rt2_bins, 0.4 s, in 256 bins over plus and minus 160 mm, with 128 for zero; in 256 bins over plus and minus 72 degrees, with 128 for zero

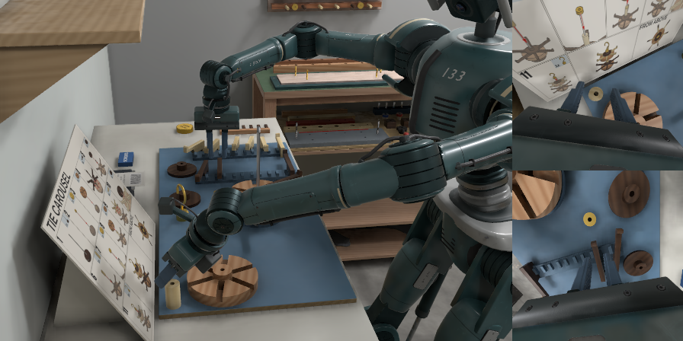R 512 -341 100, 0 1 -100, 98 -18 0, 23. L 686 132 87, 43 -41 -80, -70 -72 -1, 48. Base. Camera 759 1068 756, -22 -87 -44, -97 24 1

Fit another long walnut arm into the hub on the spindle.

0 119 93 110 129 128 127 202 128 128 128 128 128 128 143 128 128 128
